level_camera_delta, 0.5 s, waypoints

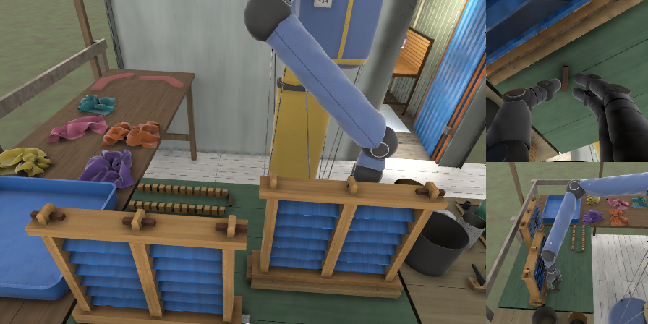R 351 753 642, -3 100 3, -83 -4 56, 22, tips 0 -23 176, 15 21 178, -15 21 178. Base. Camera 1613, 2 59 81, 100 -4 0

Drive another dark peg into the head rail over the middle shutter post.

R500503499499500500499t500500500i500500500m500500500 B500500500
